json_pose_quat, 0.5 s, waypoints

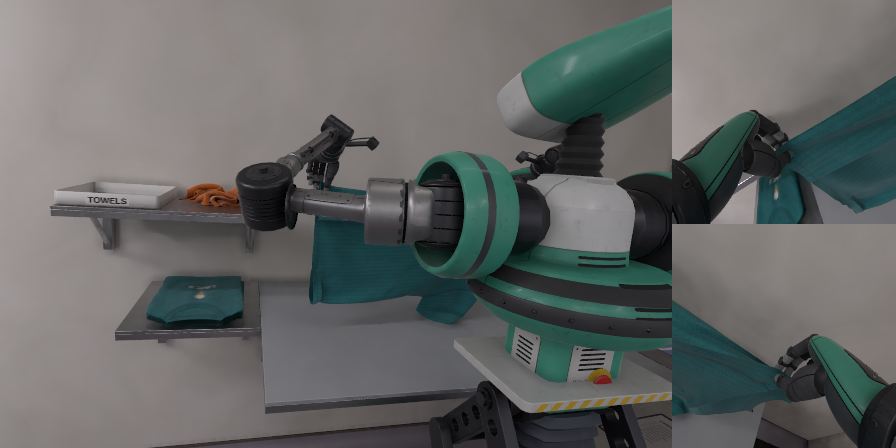R 549 -311 1252, 27 1 -96, 96 0 27, 1, tips 18 43 122, 23 59 126, 5 59 125, -13 53 122, -28 55 109. L 555 301 1254, 30 1 -95, -95 1 -30, 0, tips 17 -43 122, 21 -58 125, 5 -57 125, -12 -52 122, -28 -54 109. Base. Camera -484 514 1354, 95 -23 -19, -22 -97 9
{"right": {"position": [0.549, -0.311, 1.252], "rotation": [0.095, 0.699, 0.701, 0.100], "gripper": 0.001, "thumb": [0.018, 0.043, 0.122], "index": [0.023, 0.059, 0.126], "middle": [0.005, 0.059, 0.125], "ring": [-0.013, 0.053, 0.122], "little": [-0.028, 0.055, 0.109]}, "left": {"position": [0.555, 0.301, 1.254], "rotation": [0.110, -0.696, 0.702, -0.103], "gripper": 0.000, "thumb": [0.017, -0.043, 0.122], "index": [0.021, -0.058, 0.125], "middle": [0.005, -0.057, 0.125], "ring": [-0.012, -0.052, 0.122], "little": [-0.028, -0.054, 0.109]}, "base": [0.000, 0.000, 0.000]}

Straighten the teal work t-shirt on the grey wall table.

{"right": {"position": [0.474, -0.312, 1.321], "rotation": [0.097, 0.699, 0.701, 0.102], "gripper": 0.000, "thumb": [0.019, 0.069, 0.109], "index": [0.020, 0.039, 0.118], "middle": [0.005, 0.050, 0.121]}, "left": {"position": [0.478, 0.301, 1.322], "rotation": [0.110, -0.696, 0.703, -0.103], "thumb": [0.019, -0.068, 0.109], "index": [0.020, -0.040, 0.117], "middle": [0.005, -0.049, 0.121]}}
